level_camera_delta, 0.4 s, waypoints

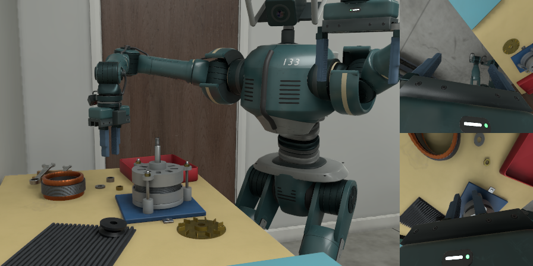R -240 246 1153, -1 100 0, 54 1 84, 27. L 266 25 749, 0 100 0, -78 0 62, 110. Base. Camera 381, 0 17 99, 100 -1 0

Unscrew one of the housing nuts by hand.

R601470381500454500500 L500500500 B500500500
